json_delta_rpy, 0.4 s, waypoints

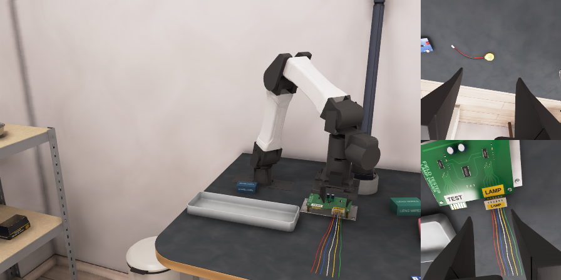R 240 -52 60, -1 -3 -100, 1 100 -3, 54. L 399 294 124, 11 2 -99, -2 100 2, 75. Camera 1215 23 530, -87 -38 -30, -39 92 -3

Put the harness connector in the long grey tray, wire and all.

{"right": {"position": {"x": -1.2, "y": 0.1, "z": -5.5}, "rotation": {"roll": -0.1, "pitch": -0.2, "yaw": 0.0}, "grip": 0.63}}
